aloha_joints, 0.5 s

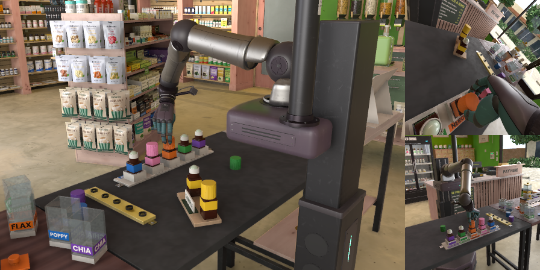R joints -4 80 -39 55 -120 -92 18, 578 -58 113, 0 -1 -100, -56 83 -1, 33, tips 14 22 124, 24 71 125, 5 70 125, -10 40 61, -21 39 55. Torso joints 833. Base. Camera -442 946 582, 62 -73 -30, -76 -65 0
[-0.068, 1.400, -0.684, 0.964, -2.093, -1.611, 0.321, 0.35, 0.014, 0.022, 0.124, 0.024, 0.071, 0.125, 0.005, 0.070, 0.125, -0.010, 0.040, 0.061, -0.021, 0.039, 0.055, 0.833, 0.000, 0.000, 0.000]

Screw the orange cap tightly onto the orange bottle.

[-0.103, 1.178, -0.616, 1.554, -1.477, -1.064, 0.817, 0.19, 0.020, 0.059, 0.110, 0.021, 0.051, 0.119, 0.005, 0.052, 0.118, -0.010, 0.041, 0.057, -0.021, 0.040, 0.052, 0.833, 0.000, 0.000, 0.000]
